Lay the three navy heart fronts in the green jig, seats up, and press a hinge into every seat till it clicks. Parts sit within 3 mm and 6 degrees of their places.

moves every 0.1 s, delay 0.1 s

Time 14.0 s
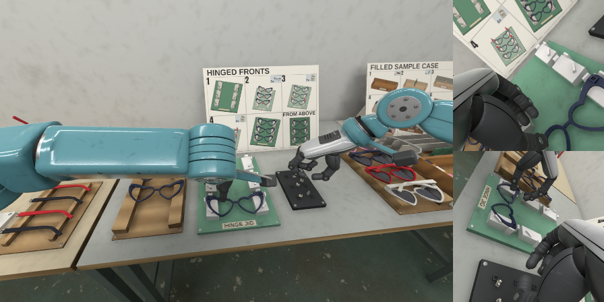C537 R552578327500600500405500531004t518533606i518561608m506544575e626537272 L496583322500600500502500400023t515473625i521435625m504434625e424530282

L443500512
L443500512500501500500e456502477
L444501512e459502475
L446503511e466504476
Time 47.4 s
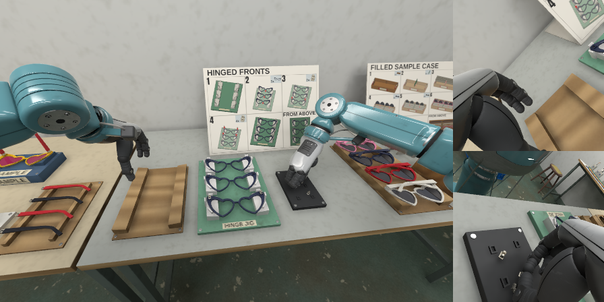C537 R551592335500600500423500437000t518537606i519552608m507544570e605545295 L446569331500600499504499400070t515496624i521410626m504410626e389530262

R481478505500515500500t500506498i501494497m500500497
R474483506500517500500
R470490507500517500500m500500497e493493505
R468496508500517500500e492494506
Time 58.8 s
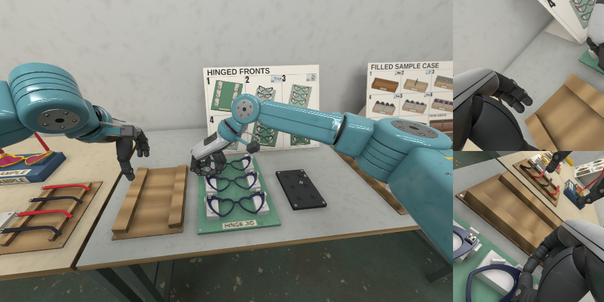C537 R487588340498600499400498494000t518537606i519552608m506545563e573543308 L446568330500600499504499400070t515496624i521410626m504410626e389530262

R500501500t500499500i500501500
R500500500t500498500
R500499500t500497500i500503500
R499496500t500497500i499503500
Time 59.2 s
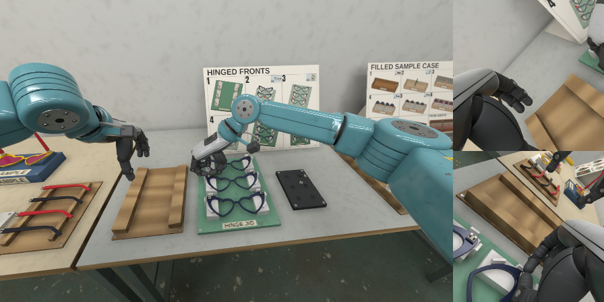C537 R487588340498600499400498494000t518536606i519553608m506545563e573543308 L446568330500600499504499400070t515496624i521410626m504410626e389530262

R498494500t500496500i499505500m500500501
R495495501501500499500t500499500i499506500m500499505
R494497502501500498500m500498507
R495499502i500502500m500499507
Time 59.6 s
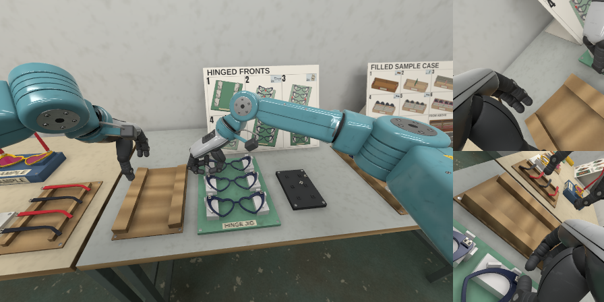C537 R486586340499600500400499494004t518533606i518559608m506544566e572542309 L446568330500600499504499400070t515496624i521410626m504410626e389530262

Rt500501500m500500506
R500500500m500501504
Rm500500502
Rm500500501
R499501498m500500501
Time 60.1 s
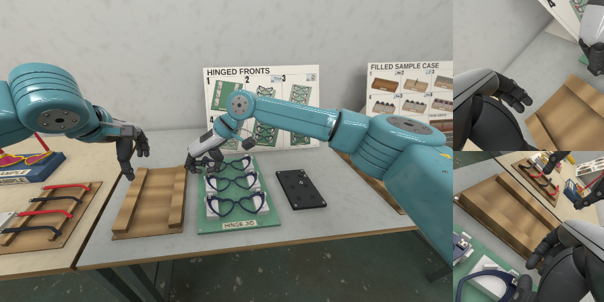C537 R485586340500600500400500494003t518534606i518560608m506543573e570542309 L446568330500600499504499400070t515496624i521410626m504410626e389530262

R499503497
R500506498
R502508500
R503511500
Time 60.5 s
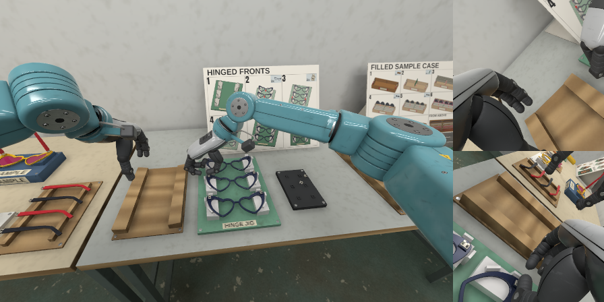C537 R485587339500600500400500494003t518534606i518560608m507543574e571542309 L446568330500600499504499400070t515496624i521410626m504410626e389530262

R504516500
R503515500t500498503
R502513500t500497504 L500501501
Rt500495506
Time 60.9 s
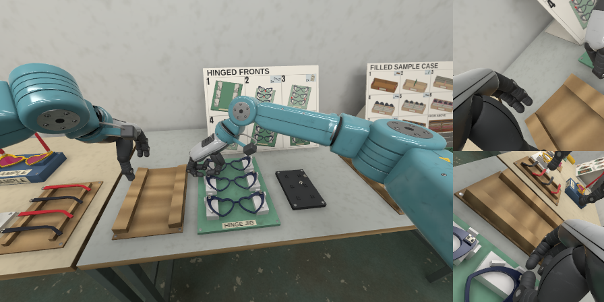C537 R486589340499600500400499494000t518538601i518560608m507543574e572544309 L446568331500600499504499400070t515496624i521410626m504410626e389531262

Rt500494507
R500510500
R498502500t500493508e498496500
R496494500t500492509
R496494500t500492508
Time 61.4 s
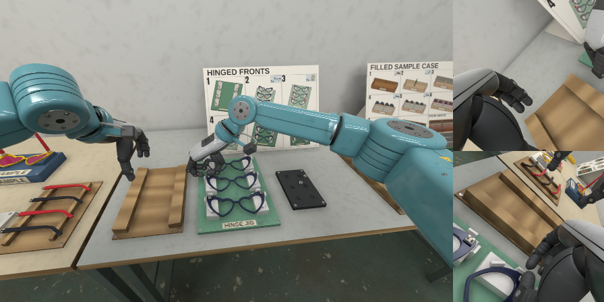C537 R486588340500600500400500494000t518536604i518560608m507543574e571543309 L446568330500600499504499400070t515496624i521410626m504410626e389530262

R500496500t500492505i500501499
R506494500500503501500t500495503
R513489501499507502500t500497501
R522489502497512503500t500503497
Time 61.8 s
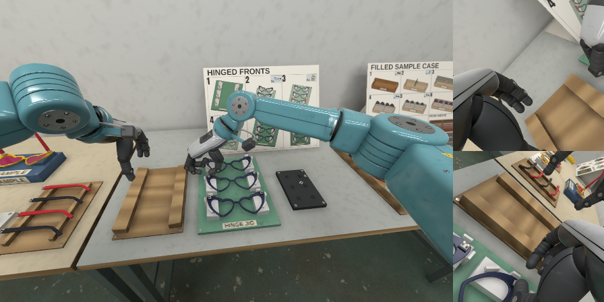C537 R486586340500600500400500496009t518528611i518561607m507543574e572541309 L446568330500600499504499400070t515496624i521410626m504410626e389530262

R531494502495516503500t500505495
R535498503495518504500
R536499503495518504500e539498486
R536500502495518504500t500501499
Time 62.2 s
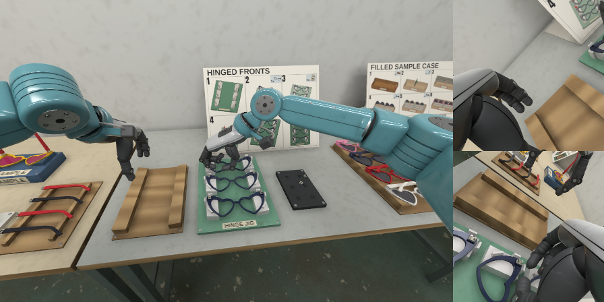C537 R497583340494600495402495517006t518532607i518561607m507543574e586540305 L446568330500600499504499400070t515496624i521410626m504410626e389530262

R535500502495518504500
R535501502495518503500
R536501503495519503500
R536501503495519504500
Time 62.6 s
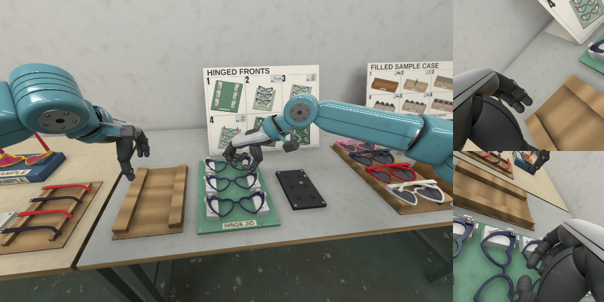C537 R512583341487599491410492543005t518533606i518561607m507543574e601540298 L446568330500600499504499400070t515496624i521410626m504410626e389530262

R536500502495518504500
R536500502495518503500e526497477
R536500502495518503500e523497477
R536500502495518504500e522499476
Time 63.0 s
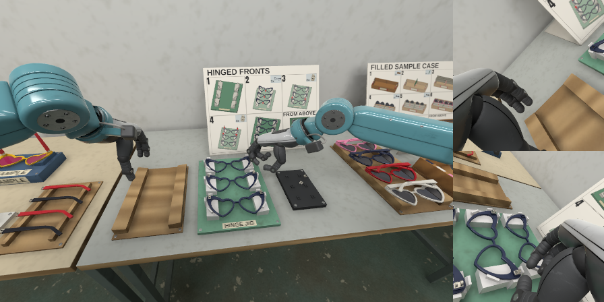C537 R529583342477597488428492569005t518533606i518561607m507543574e616540286 L446568330500600499504499400070t515496624i521410626m504410626e389530262

R535501502495518504500
R535501502495518503500
R536501502495518503500
R536501502495518504500
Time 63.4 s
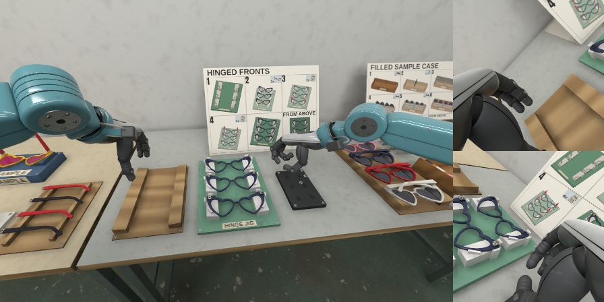C537 R542583343470595488447493584005t518533606i518561607m507543574e622540278 L446569331500600499504499400070t515496624i521410626m504410626e389531262

R535503502495518504500
R534508502495518503500
R531513501495518503500
R523518500496518504500
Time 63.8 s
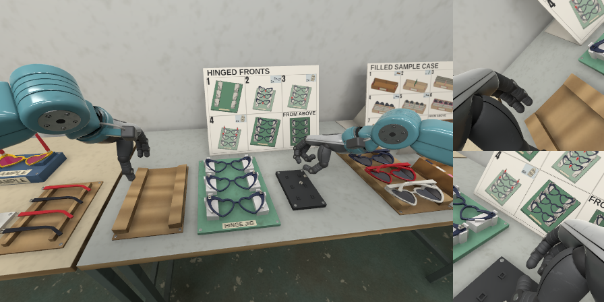C537 R556584344462592491472498596005t518533606i518561607m507543574e628541268 L446569331500600499504499400070t515496624i521410626m504410626e389531262

R514519500496517503500
R507513500497511502500
hold
R500501500
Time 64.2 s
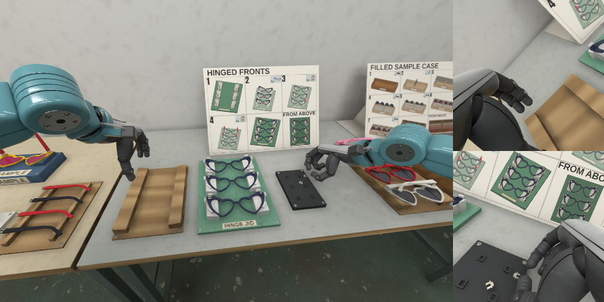C537 R563591344456590495494503600005t518533606i518561607m507543574e630542264 L446569331500600499504499400070t515496624i521410626m504410626e389531262

hold
R499501500
R497503501
R494505501500499500500
